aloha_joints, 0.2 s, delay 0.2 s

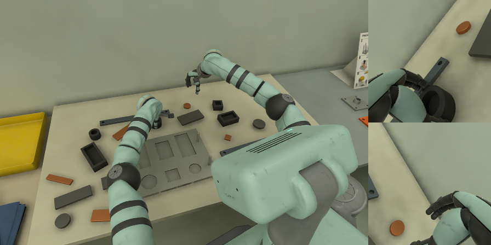R joints 98 45 -61 50 95 -79 43, 747 -208 984, -2 0 -100, 99 12 -2, 51, tips 13 8 105, 18 71 105, 4 72 105. L joints 93 18 -57 42 76 -70 44, 723 -9 882, 0 0 -100, -94 34 0, 50, tips 13 -8 105, 18 -72 106, 3 -71 106. Torso joints 171. Base. Camera 76 205 1583, 60 -34 -72, -46 -89 3
[1.628, 0.307, -0.988, 0.741, 1.327, -1.217, 0.765, 0.63, 0.013, -0.008, 0.105, 0.018, -0.072, 0.106, 0.003, -0.071, 0.106, 1.703, 0.778, -1.061, 0.877, 1.652, -1.376, 0.753, 0.63, 0.013, 0.008, 0.105, 0.018, 0.071, 0.105, 0.004, 0.072, 0.105, 0.171, 0.000, 0.000, 0.000]

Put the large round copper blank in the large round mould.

[1.640, 0.352, -0.969, 0.825, 1.355, -1.290, 0.808, 0.43, 0.014, -0.022, 0.103, 0.017, -0.063, 0.105, 0.003, -0.065, 0.105, 1.623, 0.631, -1.048, 0.679, 1.562, -1.180, 0.555, 0.58, 0.013, 0.009, 0.105, 0.018, 0.069, 0.105, 0.004, 0.069, 0.105, 0.171, 0.000, 0.000, 0.000]
